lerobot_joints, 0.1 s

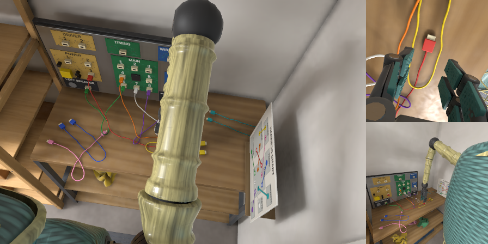R joints 122 17 -3 118 -43 -5 134, 586 -336 842, 0 5 -100, -95 30 1, 50. Torso joints 761. Camera 33 -214 1954, 49 -17 -85, -21 -98 8
{"j1.pos": 122.3, "j2.pos": 17.4, "j3.pos": -3.4, "j4.pos": 117.6, "j5.pos": -43.1, "j6.pos": -5.3, "j7.pos": 133.9, "grip.pos": 45, "t1.pos": 760.9}

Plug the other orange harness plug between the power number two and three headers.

{"j1.pos": 122.4, "j2.pos": 20.7, "j3.pos": -2.4, "j4.pos": 116.9, "j5.pos": -48.2, "j6.pos": -8.8, "j7.pos": 136.7, "grip.pos": 45, "t1.pos": 760.3}
